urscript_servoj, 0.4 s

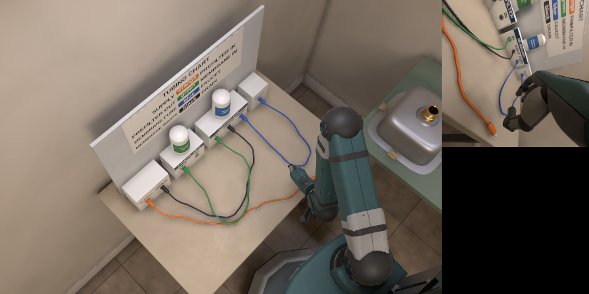R joints 26 60 146 -82 -35, 387 -165 859, 20 -48 -85, 98 4 21, 17, tips 17 25 107, 17 70 107, 6 43 74. Torso joints 733. Camera 147 403 2287, 32 -26 -91, -62 -79 1
servoj([0.4491, 1.0407, 2.5498, -1.4347, -0.6108])
rq_move(210)
set_thumb([0.017, 0.025, 0.107])
set_index([0.017, 0.070, 0.107])
set_middle([0.006, 0.043, 0.074])
set_torso([0.733])

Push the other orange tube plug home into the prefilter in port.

servoj([0.5315, 1.1328, 2.4723, -1.3647, -0.8133])
rq_move(209)
set_thumb([0.017, 0.024, 0.107])
set_middle([0.007, 0.044, 0.074])
